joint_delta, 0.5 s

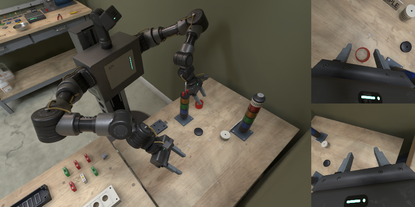R joints 116 39 -115 92 -41 -5 -57, 722 -244 188, 68 28 -68, 38 -93 0, 62. L joints 118 24 -125 121 -65 -21 13, 565 217 68, 54 9 -84, 17 -99 0, 66. Torso joints 554. Base. Camera 880 -498 862, -48 48 -73, 76 64 -8

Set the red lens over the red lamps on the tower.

L451480487507501445532500 B500500500
